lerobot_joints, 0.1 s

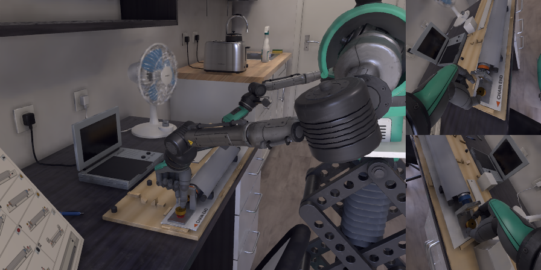R joints 18 65 -35 114 62 -46 -7, 434 -234 45, -1 -2 -100, 75 66 -2, 11, tips 15 28 124, 15 64 125, 7 45 63, -10 42 56, -22 42 51. L joints 33 79 -50 110 93 -40 -33, 428 286 75, -1 0 -100, -63 78 1, 21, tips 15 -22 124, 15 -72 125, 7 -44 74, -10 -40 66, -21 -39 59. Torso joints 267. Base. Camera 105 990 511, 33 -89 -33, -94 -35 0
{"right_j1.pos": 17.7, "right_j2.pos": 65.3, "right_j3.pos": -35.2, "right_j4.pos": 113.5, "right_j5.pos": 62.1, "right_j6.pos": -45.6, "right_j7.pos": -6.9, "right_grip.pos": 11, "right_thumb_x.pos": 15.2, "right_thumb_y.pos": 28.4, "right_thumb_z.pos": 124.0, "right_index_x.pos": 15.3, "right_index_y.pos": 64.1, "right_index_z.pos": 125.0, "right_middle_x.pos": 6.6, "right_middle_y.pos": 44.8, "right_middle_z.pos": 63.0, "right_ring_x.pos": -10.4, "right_ring_y.pos": 41.9, "right_ring_z.pos": 56.0, "right_little_x.pos": -22.0, "right_little_y.pos": 41.9, "right_little_z.pos": 50.6, "left_j1.pos": 32.7, "left_j2.pos": 79.2, "left_j3.pos": -49.8, "left_j4.pos": 109.8, "left_j5.pos": 93.3, "left_j6.pos": -40.0, "left_j7.pos": -33.4, "left_grip.pos": 22, "left_thumb_x.pos": 15.2, "left_thumb_y.pos": -22.0, "left_thumb_z.pos": 124.2, "left_index_x.pos": 15.2, "left_index_y.pos": -71.7, "left_index_z.pos": 125.3, "left_middle_x.pos": 6.7, "left_middle_y.pos": -43.6, "left_middle_z.pos": 73.8, "left_ring_x.pos": -10.1, "left_ring_y.pos": -40.4, "left_ring_z.pos": 65.6, "left_little_x.pos": -21.4, "left_little_y.pos": -39.4, "left_little_z.pos": 59.3, "t1.pos": 267.0, "forward.pos": 0.0, "left.pos": 0.0, "turn_left.pos": 0.0}

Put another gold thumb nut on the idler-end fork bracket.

{"right_j1.pos": 17.7, "right_j2.pos": 65.2, "right_j3.pos": -35.2, "right_j4.pos": 113.4, "right_j5.pos": 62.0, "right_j6.pos": -45.4, "right_j7.pos": -7.0, "right_grip.pos": 0, "right_thumb_x.pos": 16.1, "right_thumb_y.pos": 41.9, "right_thumb_z.pos": 120.2, "right_index_x.pos": 17.3, "right_index_y.pos": 50.2, "right_index_z.pos": 120.9, "right_middle_x.pos": 6.6, "right_middle_y.pos": 44.8, "right_middle_z.pos": 63.0, "right_ring_x.pos": -10.0, "right_ring_y.pos": 41.4, "right_ring_z.pos": 56.7, "right_little_x.pos": -21.6, "right_little_y.pos": 41.9, "right_little_z.pos": 50.4, "left_j1.pos": 32.7, "left_j2.pos": 79.2, "left_j3.pos": -49.8, "left_j4.pos": 109.7, "left_j5.pos": 93.3, "left_j6.pos": -40.0, "left_j7.pos": -33.4, "left_grip.pos": 22, "left_thumb_x.pos": 14.8, "left_thumb_y.pos": -22.1, "left_thumb_z.pos": 124.2, "left_index_x.pos": 15.2, "left_index_y.pos": -71.5, "left_index_z.pos": 125.3, "left_middle_x.pos": 6.7, "left_middle_y.pos": -43.5, "left_middle_z.pos": 73.2, "left_ring_x.pos": -10.2, "left_ring_y.pos": -40.3, "left_ring_z.pos": 65.6, "left_little_x.pos": -21.0, "left_little_y.pos": -39.4, "left_little_z.pos": 59.4, "t1.pos": 267.0, "forward.pos": 0.0, "left.pos": -0.1, "turn_left.pos": 0.0}
